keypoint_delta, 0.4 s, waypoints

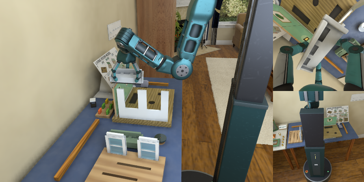R -66 354 893, -7 97 22, -6 21 -98, 87, tips 0 -40 154, 50 29 153, -50 29 153. Base. Camera 631, -2 44 90, 100 5 0

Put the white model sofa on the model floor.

R594595579522518463504493490t500520495i489494500m511493500 B500500500
